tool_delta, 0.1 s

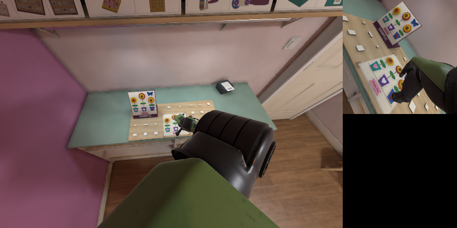R 64 763 388, 16 99 7, -50 2 87, 32, tips 15 14 124, 15 79 125, 6 43 74, -10 40 66. Base. Head -46 57. Camera 867, 0 84 54, 100 0 0

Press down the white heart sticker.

R487499485503505516501t500500500i500500500m500500500r500500500 B500500500
